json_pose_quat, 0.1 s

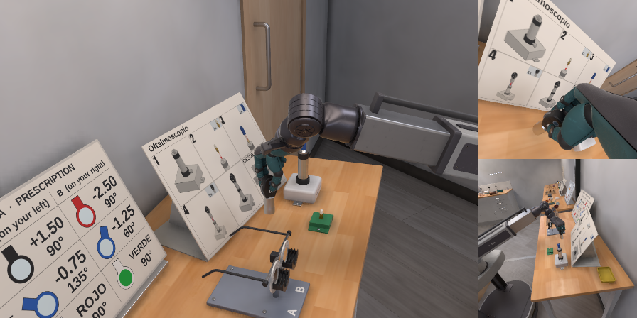R 637 360 138, 0 0 -100, 93 -36 0, 15, tips 15 32 121, 24 63 123, 6 61 122, -8 29 64, -17 31 57. Base. Camera 125 1098 646, 57 -70 -44, -79 -61 -5
{"arm": {"position": [0.637, 0.360, 0.138], "rotation": [0.001, -0.823, -0.567, 0.000], "gripper": 0.015, "thumb": [0.015, 0.032, 0.121], "index": [0.024, 0.063, 0.123], "middle": [0.006, 0.061, 0.122], "ring": [-0.008, 0.029, 0.064], "little": [-0.017, 0.031, 0.057]}, "base": [0.000, 0.000, 0.000]}

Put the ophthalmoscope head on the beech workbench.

{"arm": {"position": [0.635, 0.383, 0.113], "rotation": [0.000, -0.865, -0.501, 0.000], "gripper": 0.001, "thumb": [0.018, 0.053, 0.113], "index": [0.022, 0.051, 0.120], "middle": [0.005, 0.051, 0.117], "ring": [-0.008, 0.029, 0.063], "little": [-0.016, 0.031, 0.058]}}
